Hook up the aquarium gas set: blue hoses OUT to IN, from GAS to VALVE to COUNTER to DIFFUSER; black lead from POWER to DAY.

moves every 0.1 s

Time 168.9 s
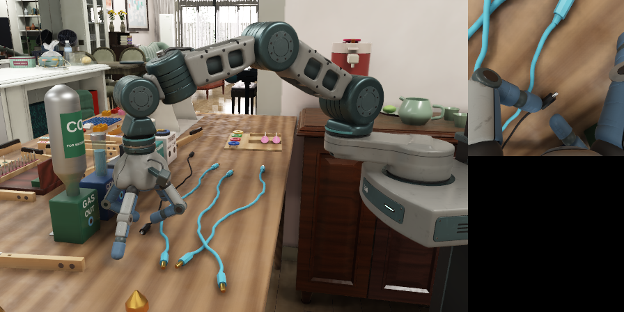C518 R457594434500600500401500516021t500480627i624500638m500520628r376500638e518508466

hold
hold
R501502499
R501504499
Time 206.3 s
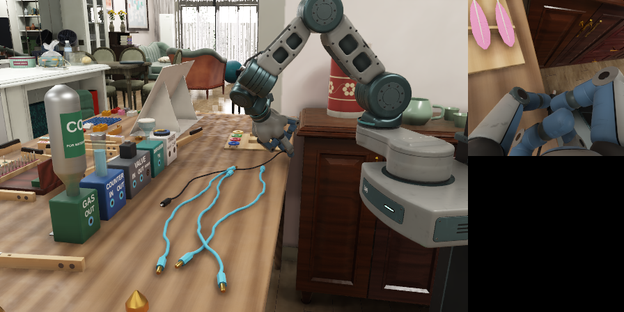C518 R539587555548575545549520415006t500498653i521500625m500523663r523500599e552489513

R492490502493504506500
R489486503490505508500e518494515
R486483504488507509500
R486483504489509510500
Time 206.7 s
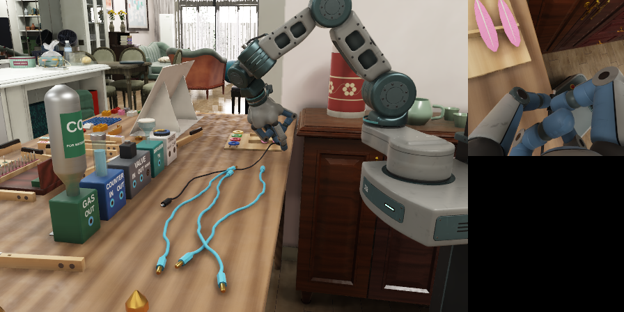C518 R534581556542586529539512409006t500498653i521500625m500523663r523500599e559486519

R486485503491511509500
R487488503493514507500
R490491503496517506500
R491493502498518505500
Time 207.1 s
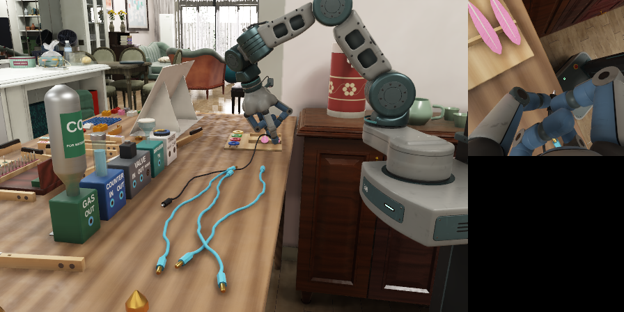C518 R529576557537592513518507402006t500498653i521500625m500523663r523500599e562485524

R491494501498518504500
R491494501498519504500
R491494502499519504500
R492494502499519504500
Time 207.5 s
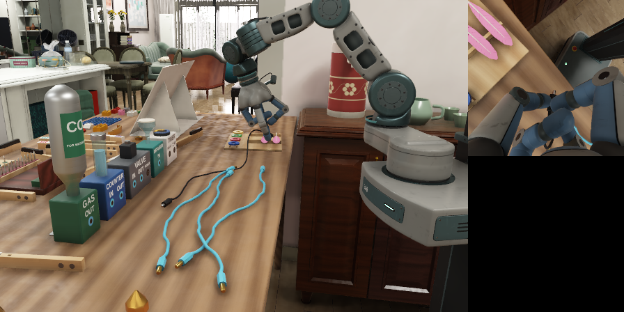C518 R525574557534594502490506401006t500498653i521500625m500523663r523500599e562486528

R491495502499519504500
R491495502498519504500e510508513
R491494501498519504500e513509514
R492494501499519504500e513507514
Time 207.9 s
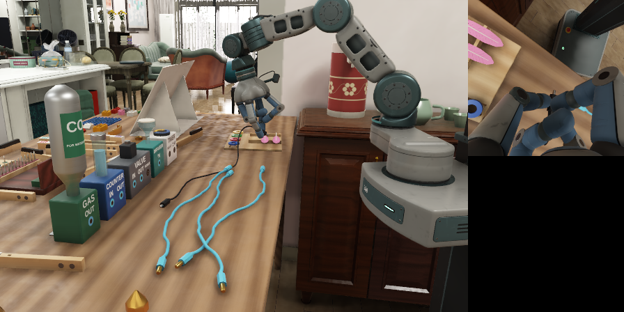C518 R521572557528596492463503407006t500498653i521500625m500523663r523500599e565489533

R492494502499519504500
R493496502499519503500
R493496502499519503500
R493497501500519502500
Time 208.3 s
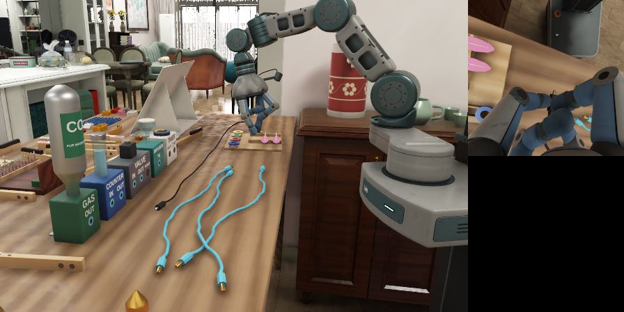C518 R518570558520597485439500421006t500498653i521500625m500523663r523500599e567489538

R493498501500519501500
R493498501500520501500
R493498501501520501500
R494498501501519500500
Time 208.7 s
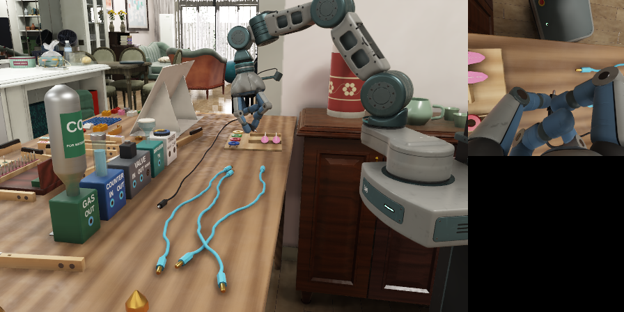C518 R515569558515597481419501441006t500498653i521500625m500523663r523500599e566486539

R493498501501519500500
R493498501501520501500
R494497500501520501500
R494497501500519501500
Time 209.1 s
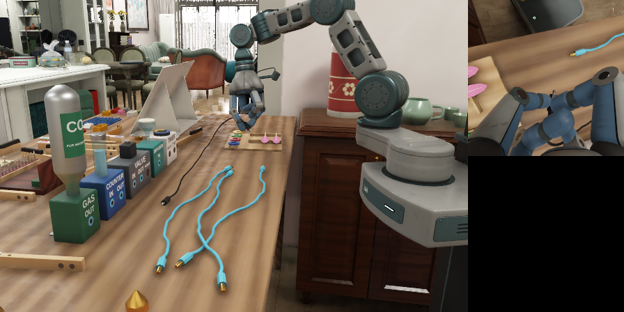C518 R512568558508597479406500466006t500498653i521500625m500523663r523500599e566484539

R493498501500519500500
R493498501501519500500
R493497500501519501500
R494497501501519501500
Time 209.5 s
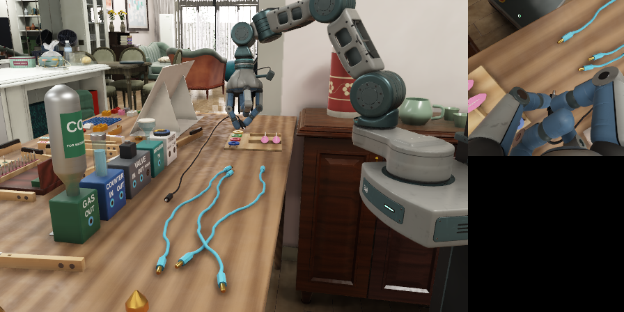C518 R509567558501598478400500493006t500498653i521500625m500523663r523500599e565483538

R494498502500519501500
R493498503499519501500
R492497503498519502500
R492497505498519502500e503501505
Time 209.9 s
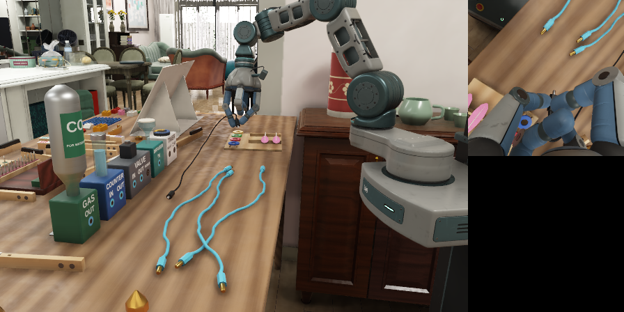C518 R505566560493597478402498521006t500498653i521500625m500523663r523500599e566482537

R493497506497518503500
R493498506496518503500
R492498506496519503500
R492497506497519503500
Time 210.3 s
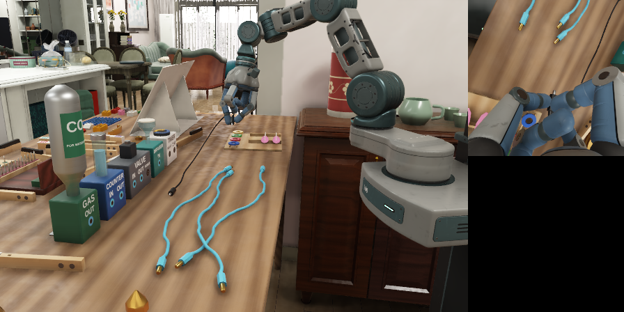C518 R502565562483596476412497547006t500498653i521500625m500523663r523500599e566483540

R493497506497519503500
R493497506497519503500
R492498506496519503500
R492497506496518503500
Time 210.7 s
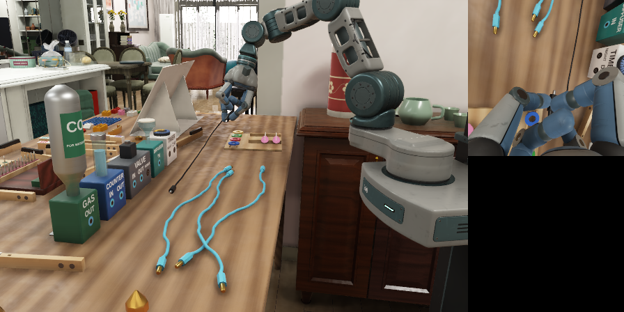C518 R498564565473593477428496570006t500498653i521500625m500523663r523500599e568482540

R493497505497517503500
R496498503499511502500
hold
hold
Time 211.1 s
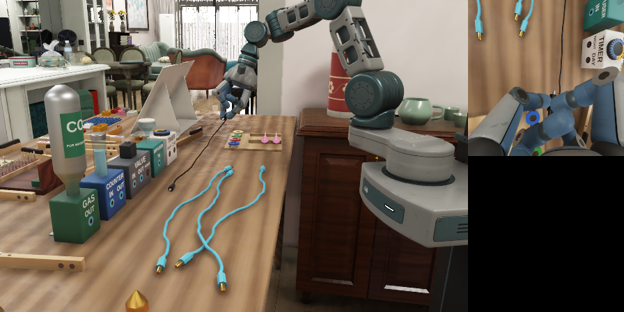C518 R497563566468592479438496578006t500498653i521500625m500523663r523500599e569481539

R500501500500500500500
hold
R499499501499503500500
R496498503498511502500
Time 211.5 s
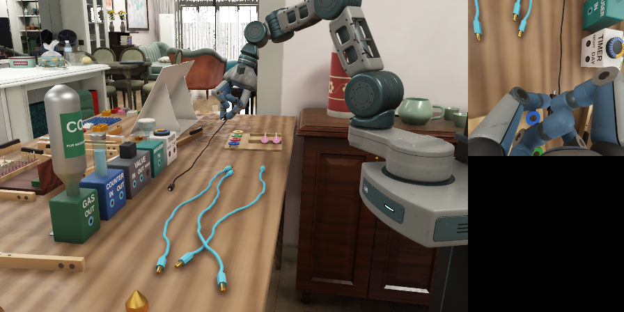C518 R496563566467592480441497581006t500498653i521500625m500523663r523500599e569481539

R493498504497516503500
R492497505497518503500
R493497505497517502500
R494498504498514502500
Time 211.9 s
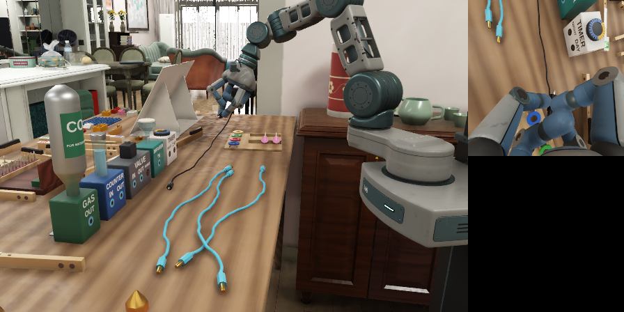C518 R493562568459590485463499593006t500498653i521500625m500523663r523500599e570480537

R496499503498510502500
R497499502499506501500
R499499501500503501500
hold
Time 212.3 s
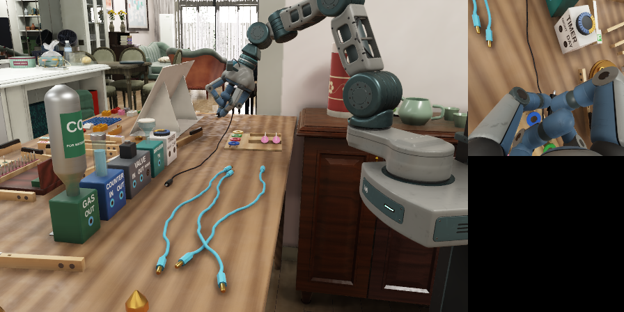C518 R492562569456589487470500596006t500498653i521500625m500523663r523500599e570479536

R500500500500500500500
hold
hold
R501500500500501500500
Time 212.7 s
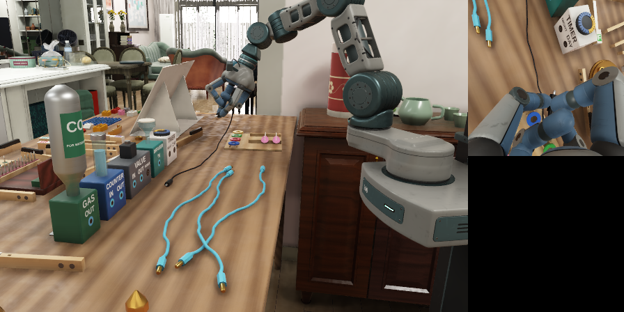C518 R492562569456589487470500596006t500498653i521500625m500523663r523500599e570479536

R503501500500502501500
R506503502500505504500
R509505504499507507500
R514507505499510509500
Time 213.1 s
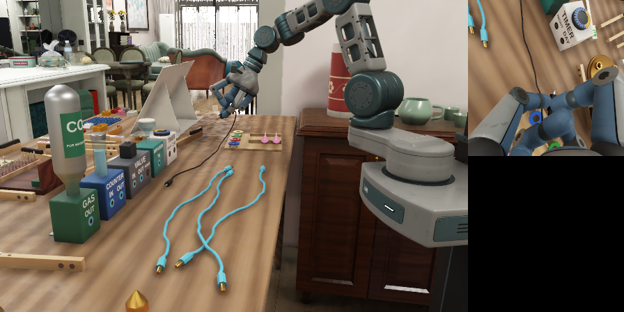C518 R495563570450586490478499598006t500498653i521500625m500523663r523500599e573478535

R517509506498513511500
R518509506499514512500
R518510505499515512500
R517512500499515512500
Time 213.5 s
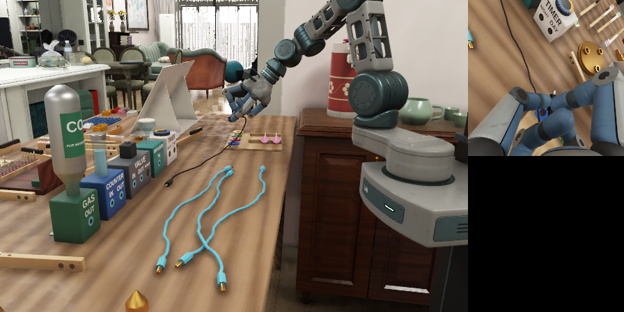C518 R502567573435576500499499600006t500498653i521500625m500523663r523500599e582476533

R516514495500515511500e516497495
R514516489501516511500
R512517485501516510500
R506516483501514507500e503499497
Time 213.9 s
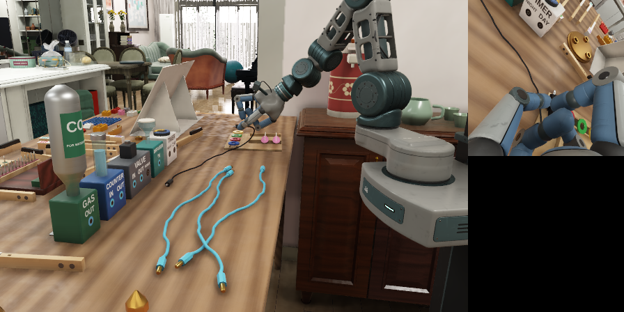C518 R507574569426565517522500598006t500498653i521500625m500523663r523500599e586475530

R502515485501512505500e505502500
R497512484501510505500e499504498
R486511479501509504500e485504491
R475511476500508503500e471504486
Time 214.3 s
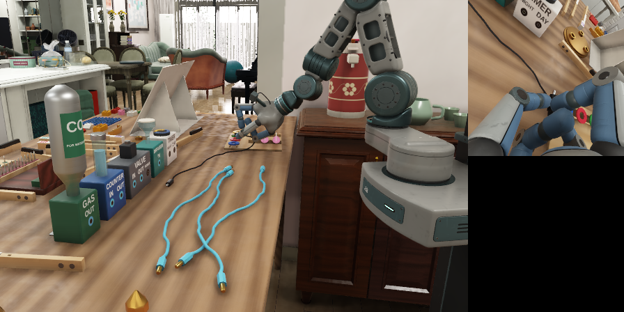C518 R504579561425560528536501593006t500498653i521500625m500523663r523500599e584476529

R469511476500507502500e461505482
R467510477500506501500e458507480
R466509479500505501500e459508480
R467507483500504501500e464510482
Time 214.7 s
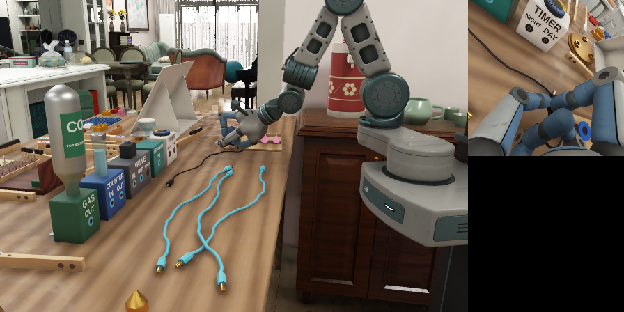C518 R491583552426559533543503590006t500498653i521500625m500523663r523500599e568479522

R469507488e474511488
R471505492500502500500
R473504494
R472504494
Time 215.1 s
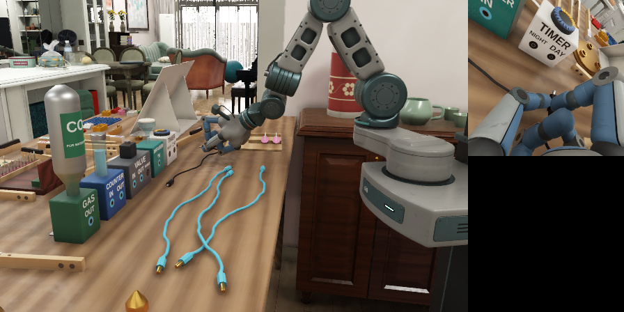C518 R478585549427559535545503589006t500498653i521500625m500523663r523500599e558483518

R473503496
R476503497
R479503497
R485502498
